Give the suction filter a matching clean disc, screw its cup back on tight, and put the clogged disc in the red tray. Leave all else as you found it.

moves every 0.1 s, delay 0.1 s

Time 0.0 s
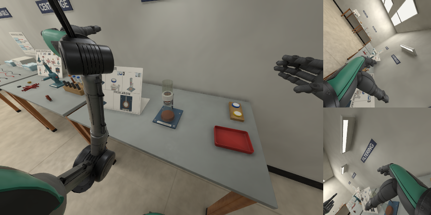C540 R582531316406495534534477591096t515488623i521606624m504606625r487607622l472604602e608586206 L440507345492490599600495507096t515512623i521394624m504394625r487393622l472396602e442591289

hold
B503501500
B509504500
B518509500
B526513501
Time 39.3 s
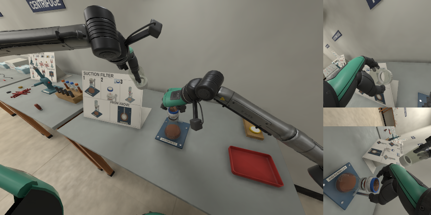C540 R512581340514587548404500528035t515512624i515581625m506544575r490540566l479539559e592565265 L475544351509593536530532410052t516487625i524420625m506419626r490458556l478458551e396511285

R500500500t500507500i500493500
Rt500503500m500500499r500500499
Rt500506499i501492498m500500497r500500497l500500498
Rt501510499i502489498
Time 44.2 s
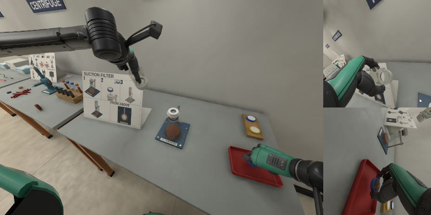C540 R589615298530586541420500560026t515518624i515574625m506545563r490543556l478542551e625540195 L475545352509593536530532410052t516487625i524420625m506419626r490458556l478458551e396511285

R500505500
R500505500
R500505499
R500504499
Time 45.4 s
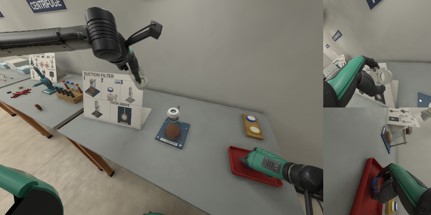C540 R589622298530586541420500560026t514518624i515574625m506545563r490543556l478542551e625544196 L475545352509593536530532410052t516487625i524420625m506419626r490458556l478458551e396511285

hold
hold
R500500499
hold
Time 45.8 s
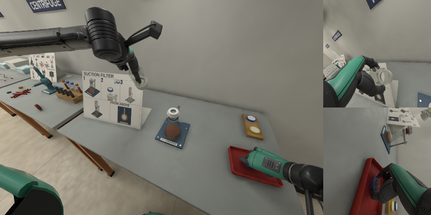C540 R589621298530586540420500560026t516518624i514574625m506545563r490543556l478542551e625544196 L475545351509593536530532410052t516487625i524420625m506419626r490458556l478458551e396511285

Rt501509499i502493499
Rt500502500i500498500
Rt500499500i500501500
Rt500498500
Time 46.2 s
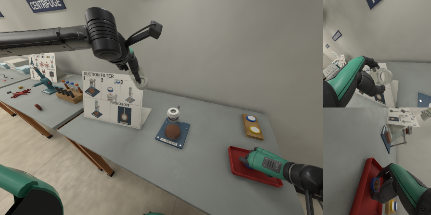C540 R589621298530586540420500560027t516518624i515575625m506545563r490543556l478542551e625544196 L475545352509593536530532410052t516487625i524420625m506419626r490458556l478458551e396511285

Rt500498500i500502500
Rt500497500i500502500
R500498500t500494500i500507500m500499502r500499502l500499501
R500490500t500494500i500507500m500499506r500498504l500499503 Lt501471494
R501481502i501506500m500498507r500497505l501498506
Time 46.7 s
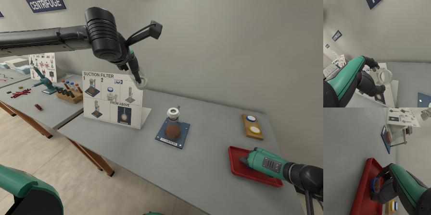C540 R589621298530587540420500560032t515514624i514578625m506545563r490543556l478541551e625544196 L475545351509593536530532410052t516487625i524420625m506419626r490458556l478458551e396511285

R506473511500503500500m500499507r500499506
R513469522500505500500m500500506l500499502
R520473533499507500500r500500504l500500502
R524478541500508500500r500500502
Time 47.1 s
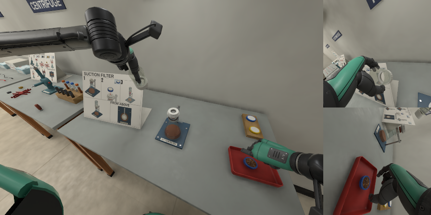C540 R592611303531586539422500563039t515510624i515584625m506543572r490541563l479539556e626542196 L475545352509593536530532410052t515487625i524420625m506419626r490458556l478458551e396511285

R526483544500508500500r500500502
R527487546500509500500l500500502
R528491547500509500500r500500501
R528496547501509500500
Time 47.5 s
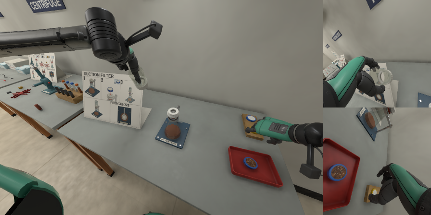C540 R603603321535587534430500572039t515509624i515584625m506543574r490541565l478539558e625555208 L475545351509593536530532410052t515487625i524420625m506419626r490458556l478458551e395511285

R528501547501510499500l501500501e489519541
R528506547501510499500e487513543
R527510547501509499500e483512544
R526514545501508499500
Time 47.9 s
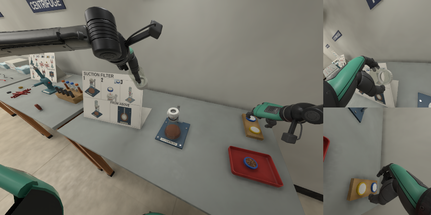C540 R616603341539587529441499581039t515509624i515584625m506543574r490541566l479539559e620563226 L475545351509593536530532410052t515487625i524420625m506419626r490458556l478458551e396511285

R522517539500507499500
R518517531501507499500
R512516519501505499500
R506513508 Lt503471494
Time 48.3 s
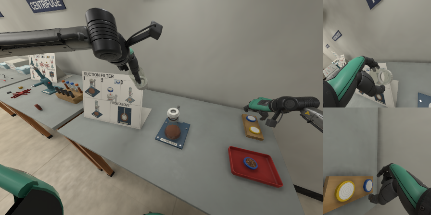C540 R626610359542587524451499587039t515509624i515584625m506543574r490541566l479539560e610567245 L475545352509593536530532410052t515487625i524420625m506419626r490458556l478458551e396511285

R503508502501501499500
hold
R500500500
hold
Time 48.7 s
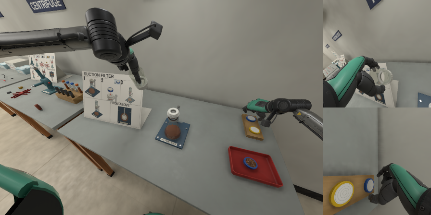C540 R627613360543587524452499588039t515509624i515584625m506543574r490541566l479539560e609568246 L475545352509593536530532410052t515487625i524420625m506419626r490458556l478458551e396511285

hold
R500500499t500503500i500496500
R501502498
R502504498t500501500i500498500
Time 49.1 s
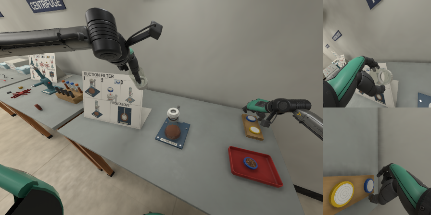C540 R627613360543587524452499588037t515511624i515582625m506543574r490541566l479539560e609568246 L475545352509593536530532410052t516487625i524420625m506419626r490458556l478458551e396511285

R503504497t500502500i500498500
R503504497t499500500i500499500
R502504498t500502500i500498500
R500504499t500506500i500493500m500500499r500500499l500500499
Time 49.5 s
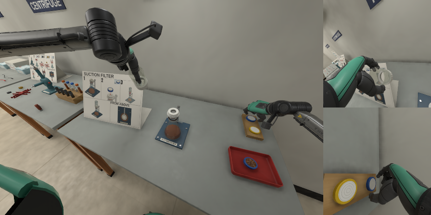C540 R628615359543587524452499588035t515512624i515580625m506543574r490541566l479539560e609568245 L475545352509593536530532410052t516487625i524420625m506419626r490458556l478458551e396511285

R499505500t500501500i500500501m500500501r500499500l500499500
R500505500i500502500
R500505500m500500501r500500501l500500501
R500505500
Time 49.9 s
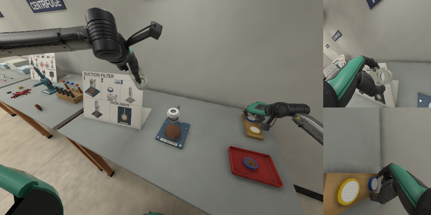C540 R628618359543587524452499588032t515514624i515579626m506543574r490540566l479538559e609569245 L475545352509593536530532410052t516487625i524420625m506419626r490458556l478458551e396511285

R500505499
R500505499
R500500500
Rt502500500
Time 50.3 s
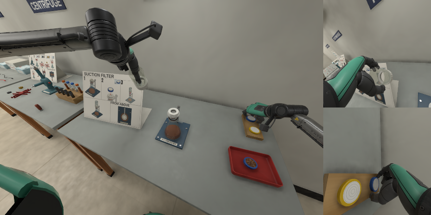C540 R628619359544587524452499588033t514514624i515580625m506543575r490540566l479539560e609570245 L475545352509593536530532410052t516487625i524420625m506419626r490458556l478458551e396511285

hold
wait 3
Rt501501501i500499500
Rt501506500i500494500
Rt501511500i500489500
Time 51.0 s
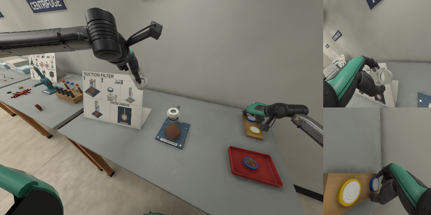C540 R628618359543587524452499588034t514513624i515580625m506543575r490540566l479539560e608570245 L475545352509593536530532410052t516487625i524420625m506419626r490458556l478458551e396511285

Rt501505500i501496500m500500499r500500499l500500499
Rt501507499i501493499m500500497r500500497l500500497
Rt501509498i501490498l501500497
R501499499m500500497r500500497
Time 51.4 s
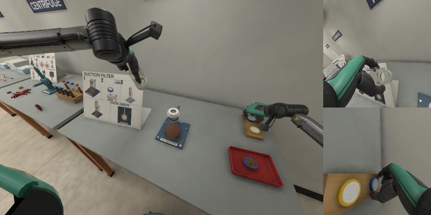C540 R628618359543587524452499588026t514518624i515576625m506543573r490540565l478539559e608569245 L475545352509593536530532410052t516487625i524420625m506419626r490458556l478458551e396511285

R501492499t501511498i501489498m500500497r500500497l501501497
R499483499m500500497r500500497
R491472498500497500500m500500497r500500497
R482466497500493500500m500500497r500500497l500500498
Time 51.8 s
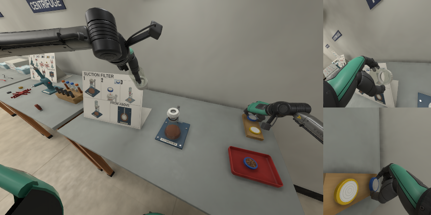C540 R627614359543587524452499588025t514519624i515574625m506543569r490540561l479540555e610568244 L475545352509593536530532410052t516487625i524420625m506419626r490458556l478458551e395511285

R472463495500491500500
R466464494500491500500m500500497r500501497l500500498
R461465493500492500500
R459467492500493500500m500500497l500501498
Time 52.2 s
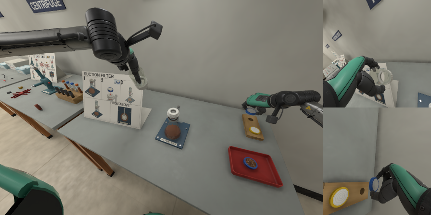C540 R617600357540587529442499582025t514519624i515574625m506543566r490540559l479540553e612565242 L475545352509593536530532410052t516487625i524420625m506419626r490458556l478458551e396511285

R458468492500493500500
R459469493500493500500m500501498r499501499
R458470493500493500500
R456472492499492500500
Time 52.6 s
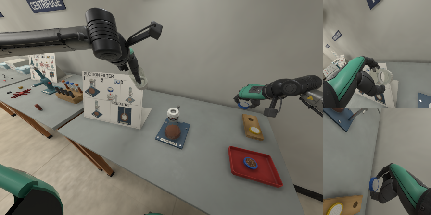C540 R598586354538586534434499575025t514519624i515574625m506544563r490541557l478541551e613563242 L475545352509593536530532410052t516487625i524420625m506419626r490458556l478458551e396511285

R455474492499491500500m500501500r500501499l500501500
R454477492500491501500e496493512
R453479492500490501500
R451482491500490500500
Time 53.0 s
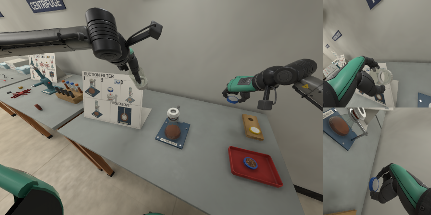C540 R579575351533587538425500566026t514519624i515574625m506545563r490542556l478542551e612560246 L475545352509593536530532410052t516487625i524420625m506419626r490458556l478458551e396511285

R450486491500490500500
R450489491500490500500
R450492491500490501500
R449495491500490501500
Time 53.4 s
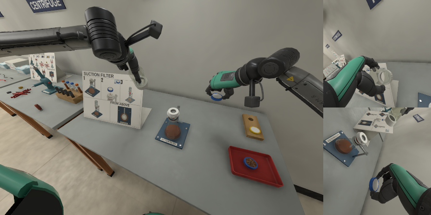C540 R557569348527586542416500554026t514519624i515574625m506545563r490542556l478542551e607560253 L475545351509593536530532410052t516487625i524420625m506419626r490458556l478458551e396511285

R449500491500491500500
R449503491500493500500
R449504492500493501500
R450505492500493501500
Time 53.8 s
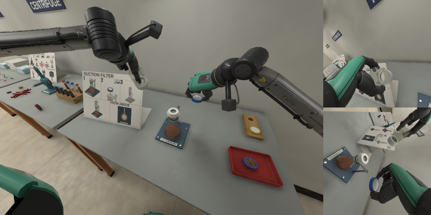C540 R534569344521587545410500543026t514519624i515574625m506545563r490542556l478542551e600561261 L475545351509593536530532410052t516487625i524420625m506419626r490458556l478458551e396511285

R457508492500492500500e482501513
R465509493500492500500
R478510496500493501500
R489510498500496501500
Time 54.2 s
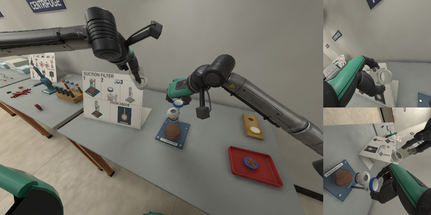C540 R515572341516587547405500532026t514519624i515574625m506545563r490542556l478542551e592562266 L475545351509593536530532410052t516487625i524420625m506419626r490458556l478458551e396511285

R496506499
hold
hold
hold
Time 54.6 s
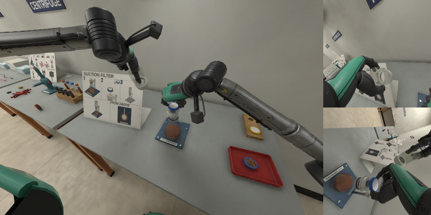C540 R512575341514587548404499529026t514519624i515574625m506545563r490542556l478542551e590563267 L475545351509593536530532410052t516487625i524420625m506419626r490458556l478458551e396511285

hold
hold
R501500500
hold
hold
Rt502511499r500501500
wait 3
